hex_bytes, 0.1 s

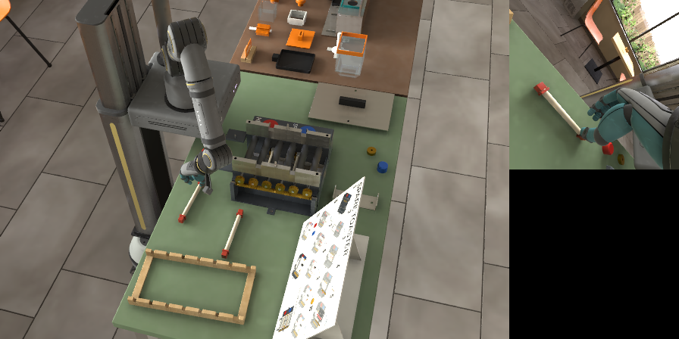R -215 1373 1104, 11 98 19, -92 3 39, 23, tips 12 22 104, 18 57 106, 4 57 105. Base. Camera 1458, -2 77 64, 100 3 0

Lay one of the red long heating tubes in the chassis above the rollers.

83381B8537DF8017F0B5D800800800800800800800800800800800800
